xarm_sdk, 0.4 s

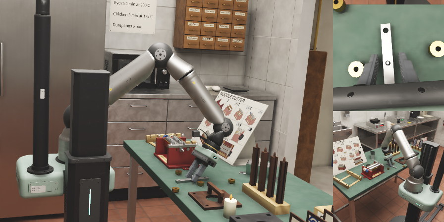R -154 -392 866, -4 54 -84, 100 6 0, 33. Camera -1562 329 1407, 90 -38 -18, -38 -92 7
arm.set_servo_cartesian([-154.0, -392.2, 866.3, -179.8, -32.7, 93.5])
arm.set_gripper_position(257)

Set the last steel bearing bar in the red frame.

arm.set_servo_cartesian([-154.0, -392.1, 866.5, -179.8, -32.7, 93.5])
arm.set_gripper_position(2)
